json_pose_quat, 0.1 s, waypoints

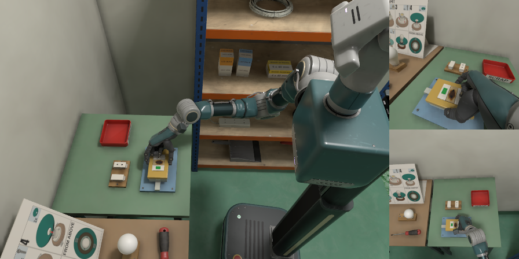R 508 -55 55, -7 54 -84, 99 11 -2, 41, tips 14 11 124, 15 92 124, 6 44 69, -10 40 61, -21 40 55. Camera 332 455 992, 6 -58 -81, -99 -13 2
{"arm": {"position": [0.508, -0.055, 0.055], "rotation": [0.218, -0.641, -0.712, -0.184], "gripper": 0.041, "thumb": [0.014, 0.011, 0.124], "index": [0.015, 0.092, 0.124], "middle": [0.006, 0.044, 0.069], "ring": [-0.010, 0.040, 0.061], "little": [-0.021, 0.040, 0.055]}}

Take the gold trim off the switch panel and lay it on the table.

{"arm": {"position": [0.513, -0.058, 0.066], "rotation": [0.217, -0.640, -0.711, -0.195], "gripper": 0.026, "thumb": [0.021, 0.069, 0.101], "index": [0.023, 0.025, 0.099], "middle": [0.006, 0.044, 0.066], "ring": [-0.010, 0.040, 0.059], "little": [-0.021, 0.040, 0.053]}}
